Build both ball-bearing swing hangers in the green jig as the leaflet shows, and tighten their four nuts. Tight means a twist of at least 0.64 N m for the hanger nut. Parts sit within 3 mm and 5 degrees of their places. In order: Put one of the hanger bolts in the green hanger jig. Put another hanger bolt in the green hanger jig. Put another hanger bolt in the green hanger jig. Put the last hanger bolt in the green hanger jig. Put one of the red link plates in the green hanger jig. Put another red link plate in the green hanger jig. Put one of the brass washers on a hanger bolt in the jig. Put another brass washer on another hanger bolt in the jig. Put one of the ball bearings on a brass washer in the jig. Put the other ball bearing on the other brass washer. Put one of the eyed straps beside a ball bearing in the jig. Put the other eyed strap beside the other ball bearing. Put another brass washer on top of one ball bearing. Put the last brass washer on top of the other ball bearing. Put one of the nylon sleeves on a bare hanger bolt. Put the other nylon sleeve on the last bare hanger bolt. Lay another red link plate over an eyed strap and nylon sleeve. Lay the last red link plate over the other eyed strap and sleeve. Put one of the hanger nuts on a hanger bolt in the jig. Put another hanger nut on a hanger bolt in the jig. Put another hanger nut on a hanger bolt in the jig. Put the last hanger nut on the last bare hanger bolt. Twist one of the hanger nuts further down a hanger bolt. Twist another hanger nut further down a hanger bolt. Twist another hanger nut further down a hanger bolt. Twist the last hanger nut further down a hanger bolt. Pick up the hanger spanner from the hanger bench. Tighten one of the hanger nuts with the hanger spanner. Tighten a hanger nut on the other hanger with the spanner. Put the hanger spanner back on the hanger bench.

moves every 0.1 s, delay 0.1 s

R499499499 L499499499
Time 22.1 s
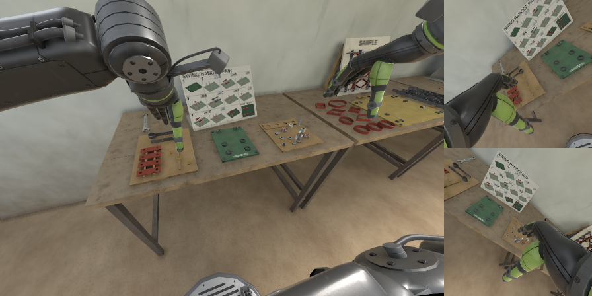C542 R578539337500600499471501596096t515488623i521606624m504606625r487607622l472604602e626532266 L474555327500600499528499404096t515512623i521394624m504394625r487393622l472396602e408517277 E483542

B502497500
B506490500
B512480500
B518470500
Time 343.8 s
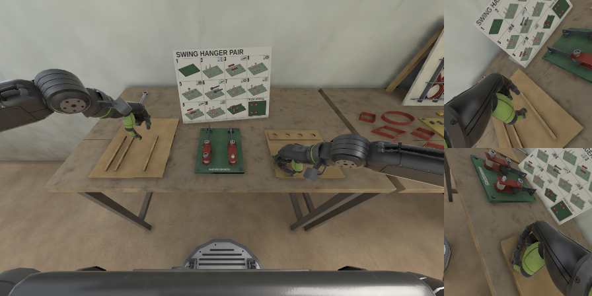C550 R556615322501600499439501579005t518532606i519560608m507543569r490540561l479540556e631546261 L435587343499600499474499404021t515479624i515428625m507456574r490460566l479461559e374534265 E500550

R500488500m500500497r500500497l500500498
R500492499
Ri500496498m500501497r500501498l500501498
hold
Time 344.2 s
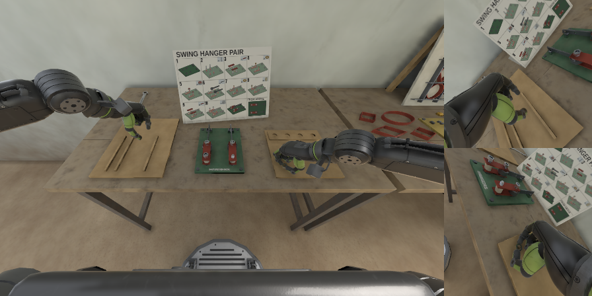C550 R556612322501600499439501579005t518532606i518560608m507544565r490541559l479540553e631545260 L435587343499600499474499404021t515479624i515428625m507456574r490460566l479461559e374534265 E500550

hold
Rr500501499l500501499
hold
R499499500
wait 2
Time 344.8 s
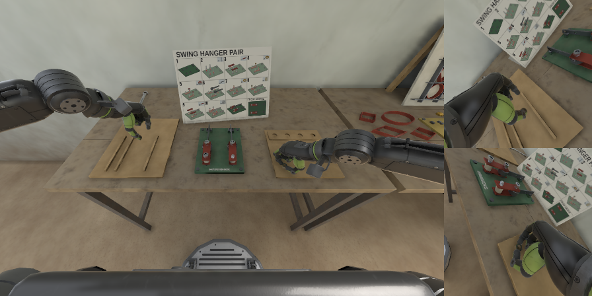C550 R556612322501600499439501579005t518532606i518560608m507544565r490542558l478541552e631545261 L435587343499600499474499404021t515479624i515428625m507456574r490460566l479461559e374534265 E500550

hold
R490491501
R479483502
R467481504500499500500
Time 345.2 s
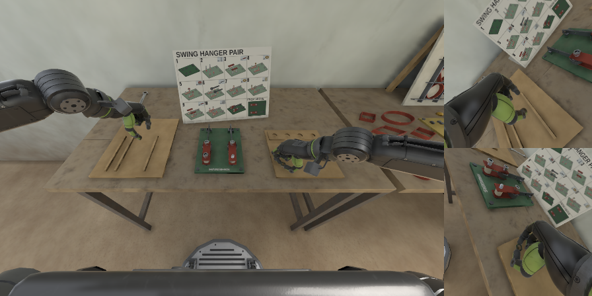C550 R549608323501600499439501579005t518532606i518560608m507544565r490542558l478541552e629543265 L435587343499600499474499404021t515479624i515428625m507456574r490460566l479461559e374534265 E500550

R459484505500499500500e478482540
R455486505500499500500e473481543
R455486506501498500500
R455489505
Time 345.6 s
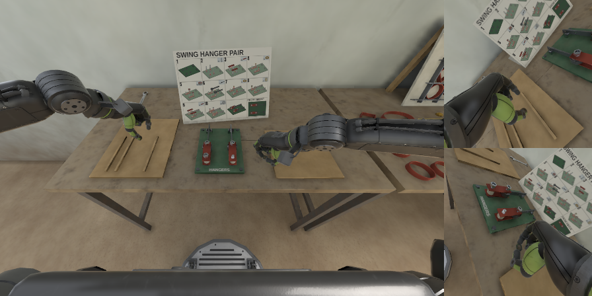C550 R533603326501600499437501578005t518532606i518560608m507544565r490542558l478541552e618536282 L435587343499600499474499404021t515479624i515428625m507456574r490460566l479461559e374534265 E500550

R455491505500499500500
R457493505500499500500e464490533
R462496504e466492527
R475503502
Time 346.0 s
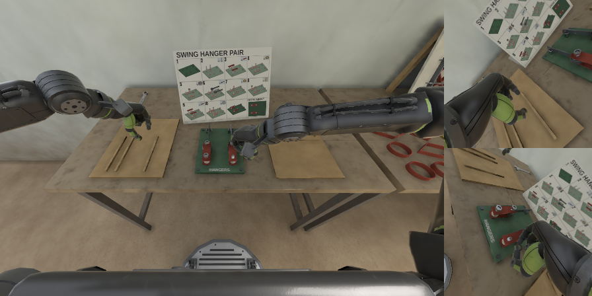C550 R514601328502600499436502577005t518532606i518560608m507544565r490542558l478541552e603532297 L435587343499600499474499404021t515479624i515428625m507456574r490460566l479461559e374534264 E500550

R489510500500499501500
R497508500
hold
R501500499501500500500
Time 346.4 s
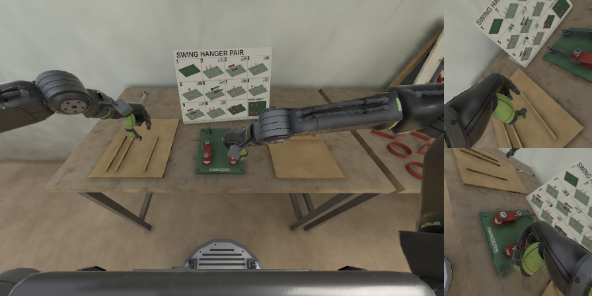C550 R510604328501600499436502577005t518532606i518560608m507544565r490542558l478541552e600534300 L435587343499600499474499404021t515479624i515428625m507456574r490460566l479461559e374534264 E500550

hold
R501499499
hold
Ri501495497r499501499
hold
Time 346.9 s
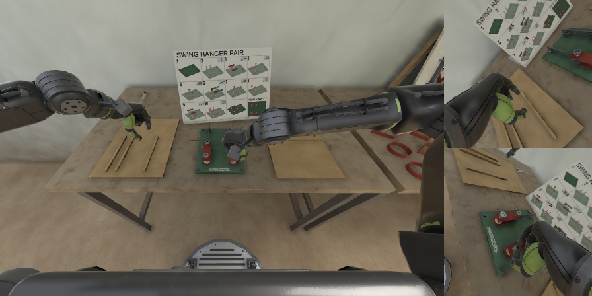C550 R510604328501600499436501577005t518532606i518560608m507544565r490542558l478541552e600534300 L435587343499600499474499404021t515479624i515428625m507456574r490460566l479461559e374534264 E500550

R502499499
hold
hold
hold
R501499499500504500500
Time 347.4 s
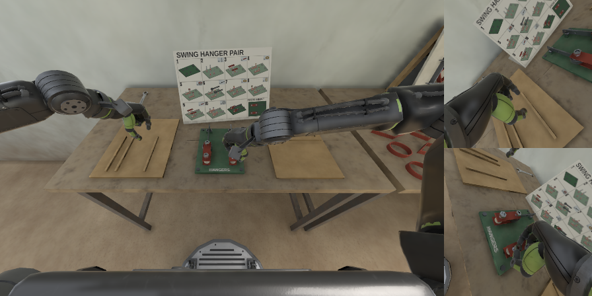C550 R511604328501600499436501577005t518532606i518560608m507544565r490542557l478541552e600534299 L435587343499600499474499404021t515479624i515428625m507456574r490460566l479461559e374534264 E500550

R501499499500507500500
R500499499500509500500
R501500499500509500500
R501500499500509500500
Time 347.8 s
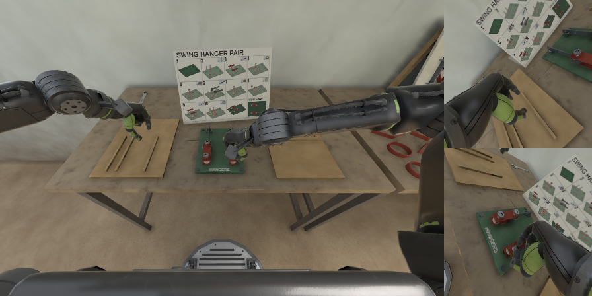C550 R511604328501600499446502584005t518532606i518560608m507544565r490542557l478541552e598535301 L435587343499600499474499404021t515479624i515428625m507456574r490460566l479461559e374534264 E500550

R501500499500509500500
R501500499500508500500
R501500499500507500500e495498503
R501501499500504500500t499502499
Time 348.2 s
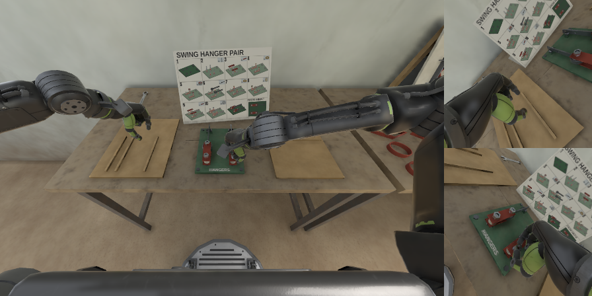C550 R511604328501600499455502589005t518532606i518560608m507544565r490542557l478541552e596535302 L435587343499600499474499404021t515479624i515428625m507456574r490460566l479461559e374534264 E500550

R501501500
R501502500
R501502500
hold
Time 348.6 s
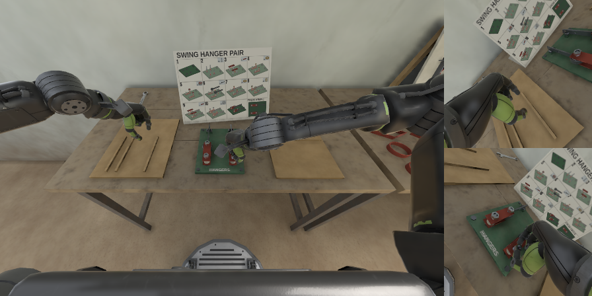C550 R511605329501600499457502590005t517532606i518560608m507544565r490542557l478541552e596535303 L435587343499600499474499404021t515479624i515428625m507456574r490460566l479461559e374534264 E500550

R501501499
hold
hold
hold
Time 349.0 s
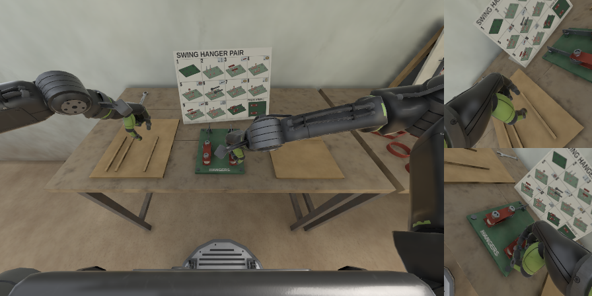C550 R511606329501600498457502590005t517532606i518560608m507544565r490542557l478541552e596536303 L435587343499600499474499404021t515479624i515428625m507456574r490460566l479461559e374534264 E500550

hold
R501500499
hold
hold
R501499499
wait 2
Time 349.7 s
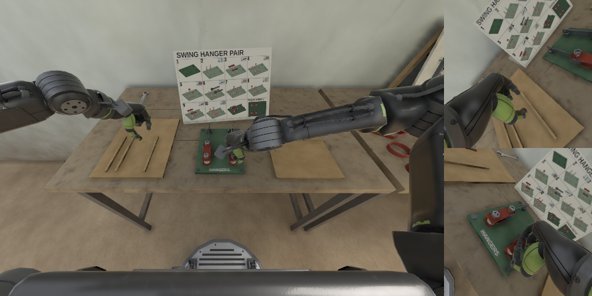C550 R511606329501600499457502590005t517532607i518560607m507544565r490542557l478541552e596536303 L435587343499600499474499404021t515479624i515428625m507456574r490460566l479461559e374534264 E500550

R501500499
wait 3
R501499499500503500500
R501499499500515500500
R501500498500527501500e479499511
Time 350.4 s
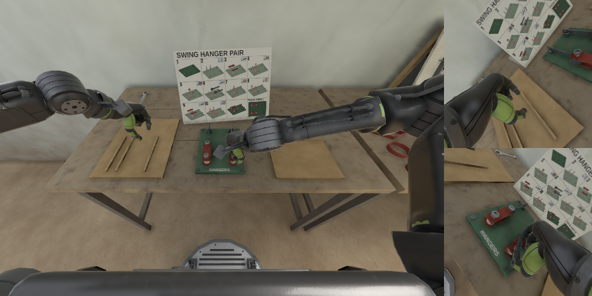C550 R511606329501600498472502596005t517532607i518560607m507544565r490542557l478541552e594536304 L435587343499600499474499404021t515479624i515428625m507456574r490460566l479461559e374534264 E500550

R501500498500532500500
R501499498500533500500
R501499499500534500500e468501512
R501500499500534500500
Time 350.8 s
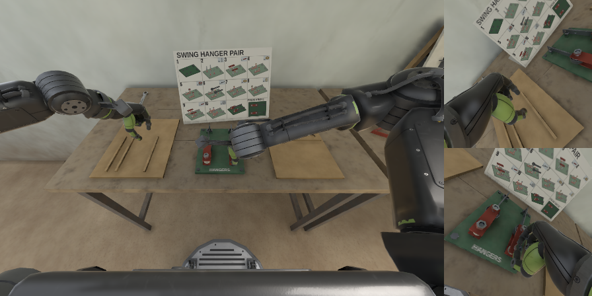C550 R511606328500600498515502599005t517532607i518560607m507544565r490542557l478541552e582536309 L435587343499600499474499404021t515479624i515428625m507456574r490460566l479461559e374534264 E500550

R501499498500534500500
R501499498500533500500e472504508
R500500499500533500500e470492505
R500500499500531500500t500501499i501496498
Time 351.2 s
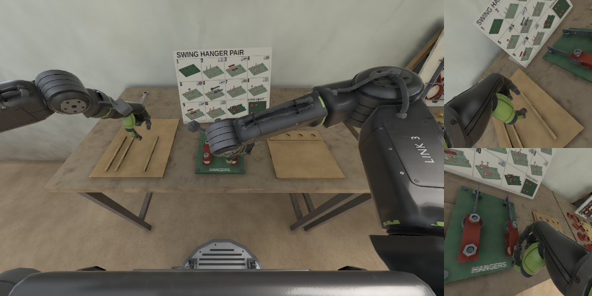C550 R511607328499600498562502578005t517532607i518560607m507544565r490542557l478541552e569536312 L435587343499600499474499404021t515479624i515428625m507456574r490460566l479461559e374534264 E500550

R501499498500519500500t500501500i500499500
Rt500499500i500501500
Rt500497500i499503500
R501499500500500500500t499494500i499505500
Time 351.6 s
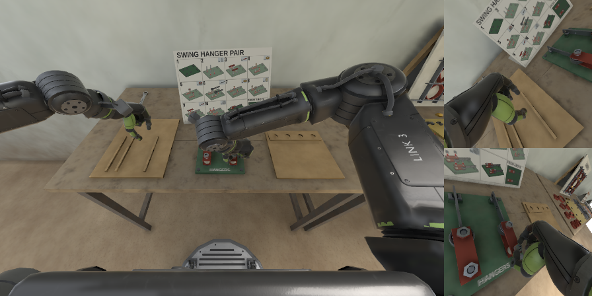C550 R511607328499600498574502567008t517530607i518562607m507544565r490542557l478541552e566536313 L435587343499600499474499404021t515479624i515428625m507456574r490460566l479461559e374534264 E500550

Rt500495500
R500499499t500497500i500503500m500500502r500500502l500500502
Ri500502500m500499506r501498503l500499504
Rt500501500m500500506r501497504
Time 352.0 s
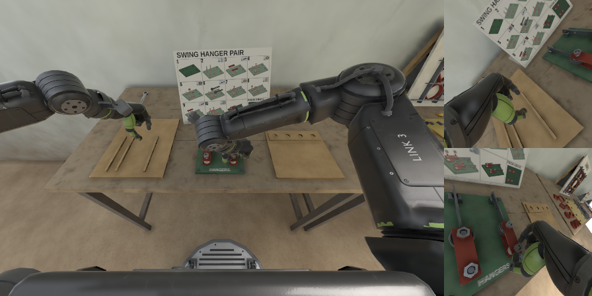C550 R511607328499600498574502567014t517526607i518566608m507544567r490542559l478541554e566536313 L435587343499600499474499404021t515479624i515428625m507456574r490460566l479461559e374534264 E500550

Rm500500506r500498504l501498504
Rm500500504r500498503
Rr500500502l501499503
Rm500500502r500500502
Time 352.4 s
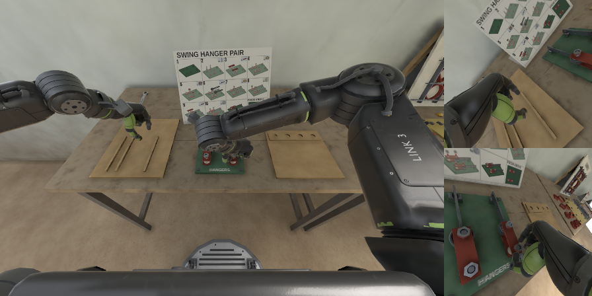C550 R511607328499600498574502567013t517527607i517567608m507544574r490539564l479539559e566536313 L435587343499600499474499404021t515479624i515428625m507456574r490460566l479461559e374534264 E500550

Rl500500502
Rr500500502
R501497499
R501489500500499500500r500501501e500491498
R501481500500497500500r500501501
R502481501500493500500
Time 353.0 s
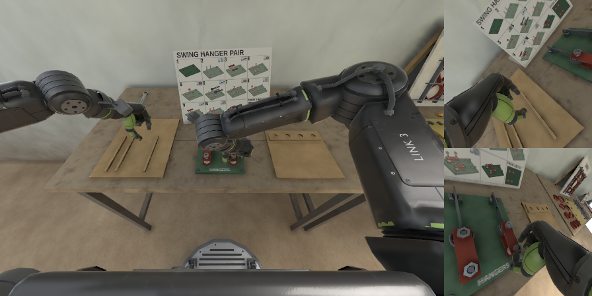C550 R511603328499600498574502568013t517527607i517567608m507544574r490540565l478539560e566533312 L435587343499600499474499404021t515479624i515428625m507456574r490460566l479461559e374534264 E500550

R503486503500487500500e509483494
R504489506500481500500e513478491
R504487507500477500500e518483491
R504486507500474500500e524489491
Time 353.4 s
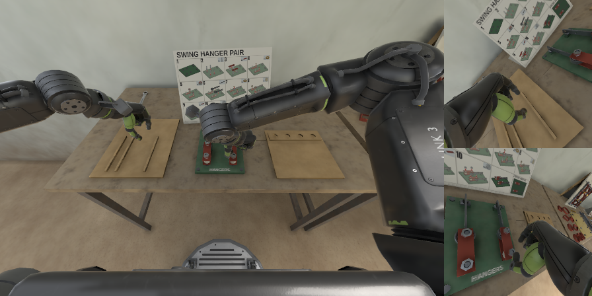C550 R512597331500600498552502585013t517527607i517567608m507544574r490540566l478539560e573525309 L435587343499600499474499404021t515479624i515428625m507456574r490460566l479461559e374534264 E500550

R504486508500473500500e528499492
R504487507500476500500e528503492
R504489506500480500500
R503491504501485500500
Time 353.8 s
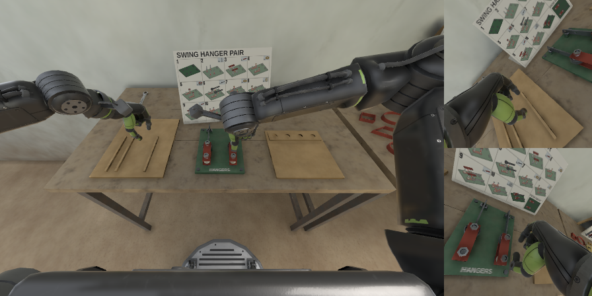C550 R513592334501600497522502597013t517527607i517567608m507544574r490540566l478539560e584525305 L435587343499600499474499404021t515479624i515428625m507456574r490460566l479461559e374534264 E500550

R502493502501489500500
R501496501
hold
R501499499500500501500
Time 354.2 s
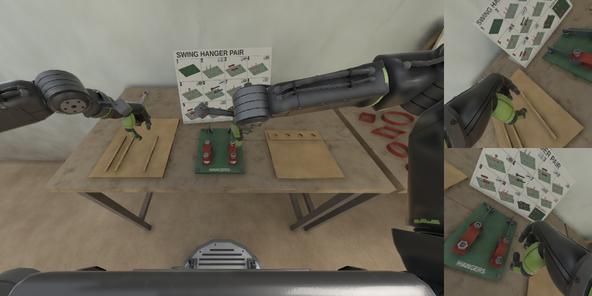C550 R514590335501600498509501600013t517527607i517567608m507544574r490540566l478539560e587525304 L435587343499600499474499404021t515479624i515428625m507456574r490460566l479461559e374534264 E500550

hold
hold
hold
hold
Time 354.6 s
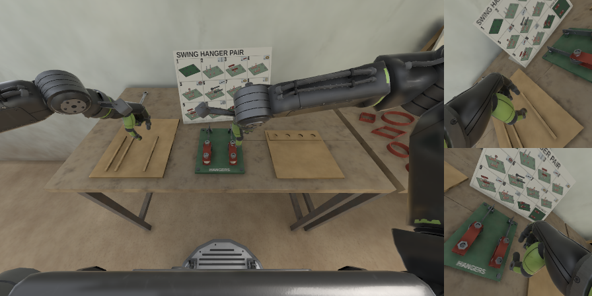C550 R514590335501600498509502600013t517527607i517567608m507544574r490540566l478539560e587525304 L435587343499600499474499404021t515479624i515428625m507456574r490460566l479461559e374534264 E500550

R501500499
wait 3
R500499499t500499501i500501502m499500501
Rt501493509i499509511m499501512
Rt502480517i501523518m498509532
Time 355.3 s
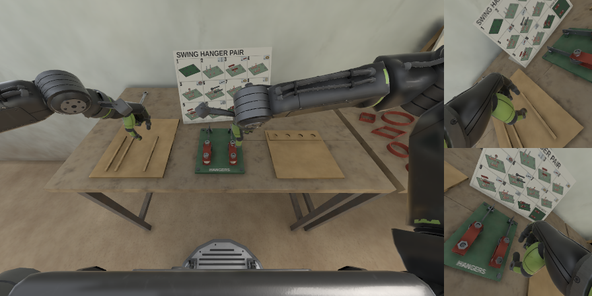C550 R514590335501600498509502600014t517527607i517568609m506544575r490540566l478539560e587525304 L435587343499600499474499404021t515479624i515428625m507456574r490460566l479461559e374534264 E500550

Rt501470516i503533514m499537547
Rt498469508i506528505m501559538
Ri506515499m502547519
Rt497490498i504505499m502529503
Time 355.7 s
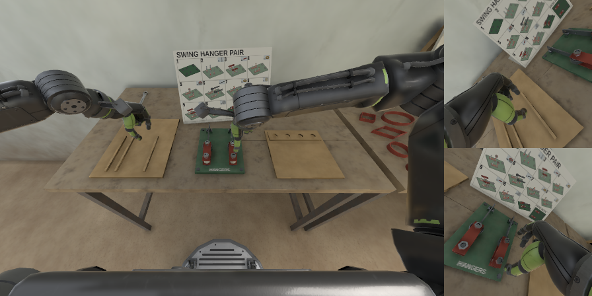C550 R514590335501600498509502600085t517494625i521603625m505586625r490540566l478539560e587525304 L435587343499600499474499404021t515479624i515428625m507456574r490460566l479461559e374534264 E500550

Rm500512500
Rt499498499m500507500
hold
hold
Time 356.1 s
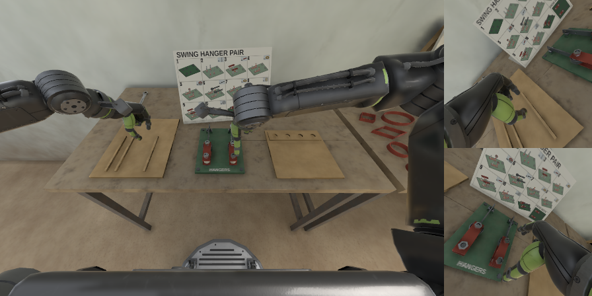C550 R514590335501600498509502600096t515488623i524605624m506606626r490540566l478539560e587525304 L435587343499600499474499404021t515479624i515428625m507456574r490460566l479461559e374534264 E500550

hold
R501499499500494500500t500508502i500496501m500496500
R501500500500486500500t500518502i500488501m500488500
R501500500500479500500i500488501
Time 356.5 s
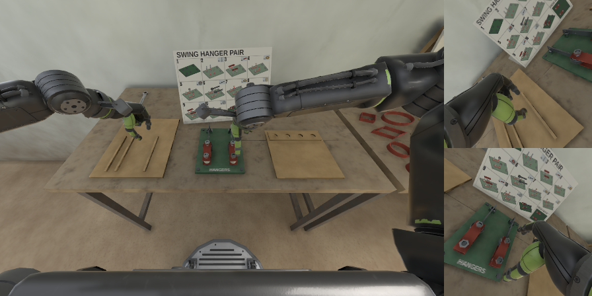C550 R514590336501600498495502600083t515499625i523596627m506599625r490540566l478539560e590526303 L435587343500600499474499404021t515479624i515428625m507456574r490460566l479461559e374534264 E500550

R501500500500474500500t500512500i500492499m500488500
R501500501499469500500t500510500i500493499m500488500e523507489
R500500502499465500500t500512500i500490500m500488500
R500500502500464501500t500513500i500488500m500488500
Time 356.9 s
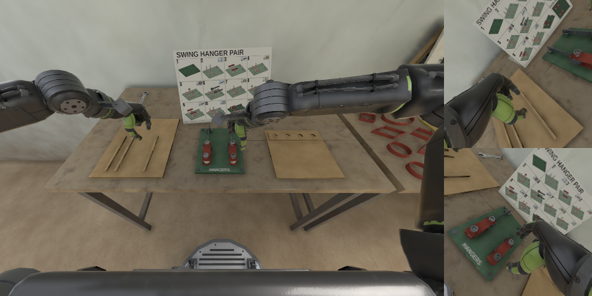C550 R513591336502600498455503589060t515511625i523587625m506586626r490540566l478539560e599530299 L435587343499600499474499404021t515479624i515428625m507456574r490460566l479461559e374534264 E500550

R500501502500464501500t500510500i500488500m500488500
R501501502500464501500t500509500i500489500m500488500
R501500502500464501500t500509500i500488500m500488500
R500500502500464500500t500502499i500498499m500498499
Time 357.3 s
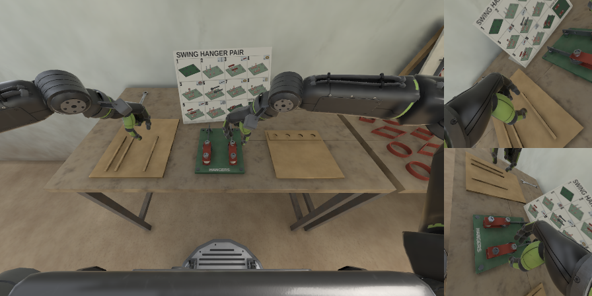C550 R513591338501600498412502547031t515525625i524571626m506570626r490540566l478539560e604536297 L435587343499600499474499404021t515479624i515428625m507456574r490460566l479461559e374534264 E500550

R500501502500463500500t501517495i499490498m500491497r500500498l500500498
R500501502499463501500t500504499i500497499m500497499r499500500l501500500e489517511
R500501502499463501500t502519495i499488498m500489497r500500498l501500498
R500501502500463501500t499495502i501499501m500500502r500500501l500500501
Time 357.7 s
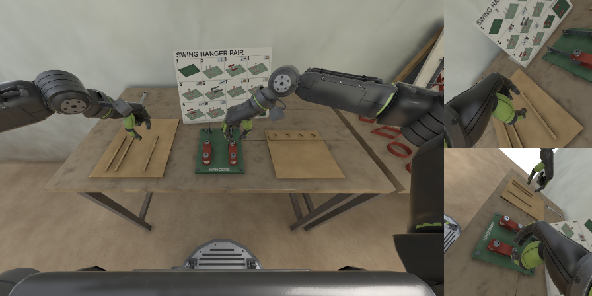C550 R512592339501600498400501494011t516537622i523563624m506563623r490540565l479539559e599543302 L435587343499600499474499404021t515479624i515428625m507456574r490460566l479461559e374534264 E500550

R500501501500463501500t500506499i500497500m500497500r501500500l500500499
R500500502500464500500t501515494i499492498m499492497r500501498l500501498
R500501503500464500500t500494502i500502501m500502501r500500501l500500501e467505516
R499501503500463501500t499489503
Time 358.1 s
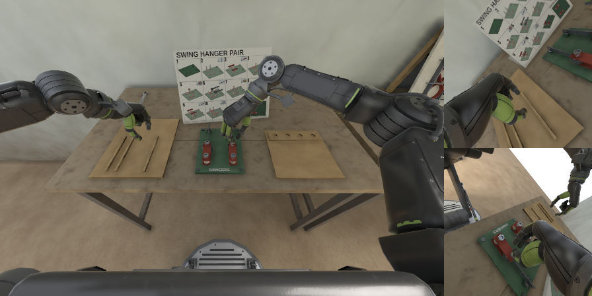C550 R512593340500600498418499443005t516540621i523561624m506560623r490540565l479539558e588548308 L435587342499600499474499404021t515479624i515428625m507456574r490460566l479461559e374534264 E500550

R499501502500463501500l500500502
R500501502499464500500l500500501e458499513
R500501503500464500500
R499501503500463501500
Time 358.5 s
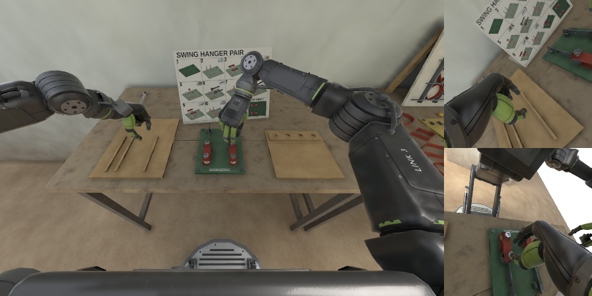C550 R512593342499600497454497411022t515529624i523565626m506565625r490540566l478539560e571549313 L435587342499600499474499404021t515479624i515428625m507456574r490460566l479461559e374534264 E500550

R500502503500464501500e458493506
R500501502500465500500e461483502
R500500502500467500500e462475499
R500500502500472501500e467474497
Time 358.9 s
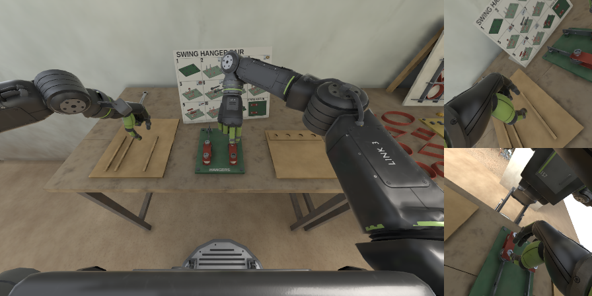C550 R511594343499600496505496400022t515528624i523565626m506565625r490540566l478539560e555542314 L435587342499600499474499404021t515479624i515428625m507456574r490460566l479461559e374534264 E500550

R500501502500478501500e474481495
R500507501500486501500
R501512500500493500500
R502509499500497500500
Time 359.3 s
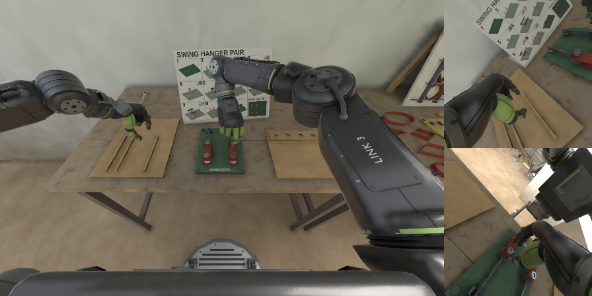C550 R511598344499600495529495404022t515528624i523565626m506565625r490540566l478539560e548539314 L435587342499600499474499404021t515479624i515428625m507456574r490460566l479461559e375534264 E500550

R501502499501499500500
hold
hold
R501503499
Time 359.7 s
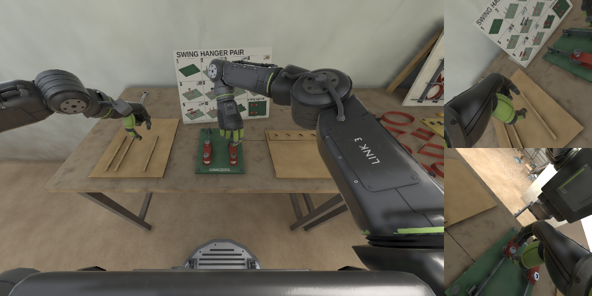C550 R511598344499600496529496404022t515528624i523565626m506565625r490540566l478539560e548539314 L435587342499600499474499404021t515479624i515428625m507456574r490460566l479461559e374534264 E500550

R501507499
R501509499e501512501
R501508499t500505500i500494500m500495500e501512501
R502504499
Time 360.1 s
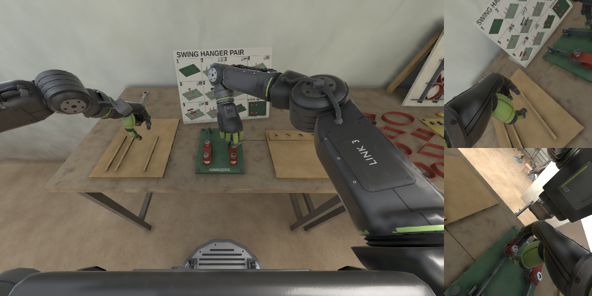C550 R511602344499600496529496404018t515530624i524563626m506563626r490540566l478539560e548543314 L435587342499600499474499404021t515479624i515428625m507456574r490460566l479461559e374534264 E500550

Rt500505500i500494500m500495500
Rt500502499i500499499m500499499l501500499
Rt501505498i500498498m500498498r500500498l501500498
R501499500t501508497i499497498m500497498r500500497l501500497
R501499500500503500500i499496499m500496498
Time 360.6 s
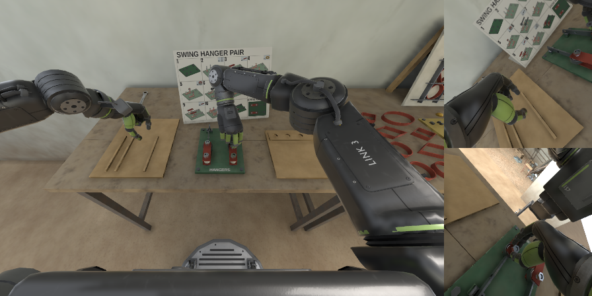C550 R511602344499600496529496404013t515533624i524561625m506562625r490540565l479539559e548543314 L435587342499600499474499404021t515479624i515428625m507456574r490460566l479461559e374534264 E500550

R502499499500520500500t501507498i499495499m500495498r500500497l501500497
R502499498500538500500r500500497
R502499497500547501500t501507498l500500498
R502499497500549501500t502508498r500500497l500500498
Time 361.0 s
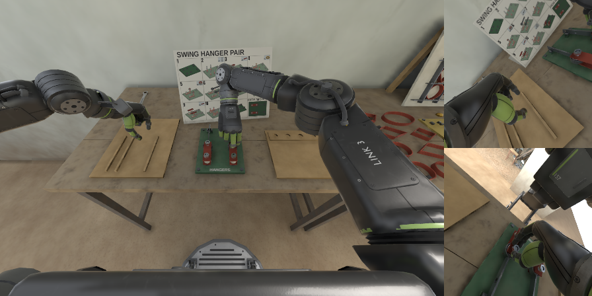C550 R511602344498600497483496402011t514534623i524560625m506561625r491540561l479539555e560545315 L435587342500600499474499404021t515479624i515428625m507456574r490460566l479461559e375534264 E500550

R502498497500549501500l500500498
R501498497500548501500r500500497l500501498
R501499497500548501500e551494485
R501499497500549501500
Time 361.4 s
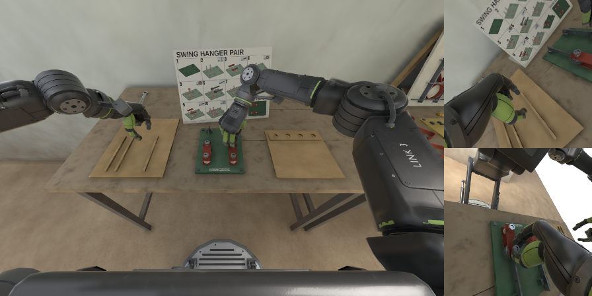C550 R511602343497600498428497431011t514534624i524560625m506561625r491540559l479540553e582544310 L435587342499600499474499404021t515479624i515428625m507456574r490460566l479461559e374534264 E500550

R501499497500549501500r499501499l500501498e541482480
R501499497500548501500
R500499497500545501500
R500499497500542501500r500501499l500501499e507460485
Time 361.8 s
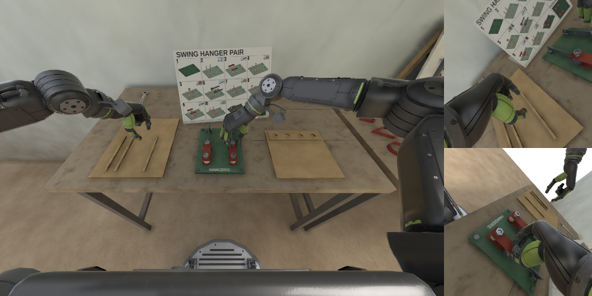C550 R511602343497600500400497497011t514534624i524560625m506561625r490541557l478541551e596534302 L435587342499600499474499404021t515479624i515428625m507456574r490460566l479461559e374534264 E500550

R500499498500532501500
R500499498501520501500
R500499498501512500500r500502499
R501499498500509500500
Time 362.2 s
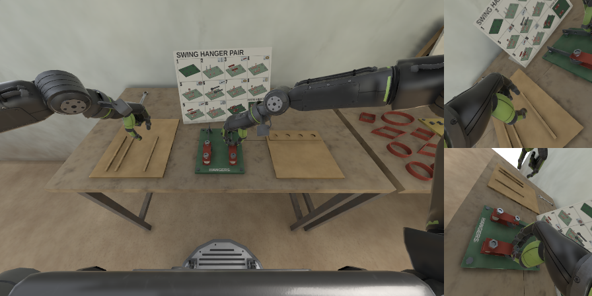C550 R511603343497600502407497537011t514534624i524560625m506561625r490541556l478542551e593520299 L435587343499600499474499404021t515479624i515428625m507456574r490460566l479461559e374534264 E500550

R501499498500509500500
R501499499500509500500
R500499498500509500500
R501499499500509500500
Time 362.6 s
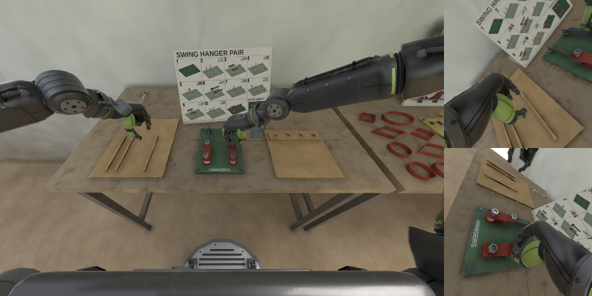C550 R511603343497600502413497550011t514534624i524560625m506561625r490543556l478542551e586511297 L435587343499600499474499404021t515479624i515428625m507456574r490460566l479461559e374534264 E500550

R501499499500509500500e477478495
R502499499500509500500e484486496
R502499498500510500500e494495498
R501500498500514500500
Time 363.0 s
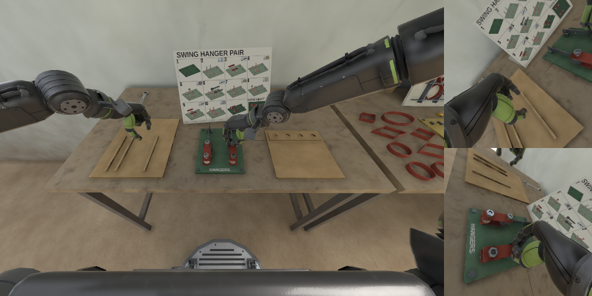C550 R511603343498600502421497561011t514534624i524560625m506561625r490543556l478542551e579504296 L435587343500600499474499404021t515479624i515428625m507456574r490460566l479461559e374534264 E500550

R501499499500518500500
R501499500501519500500
R501499500501519500500
R501499500500522500500
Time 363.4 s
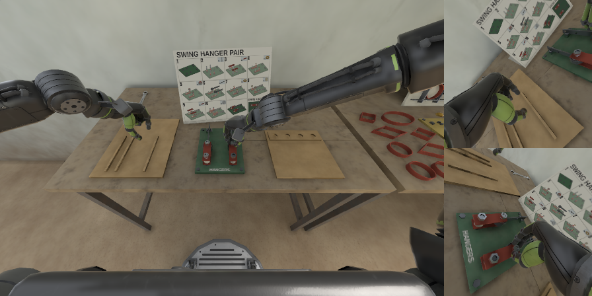C550 R511603343499600503442497581011t515534624i524560625m506561625r490543556l478542551e585511298 L435587343499600499474499404021t515479624i515428625m507456574r490460566l479461559e374534264 E500550

R501499500500532500500e493513511
R500499500501542500500t503507498m499497499e484516516
R500499500501547501500t503505499i499496499
R500499500500548501500t503507498
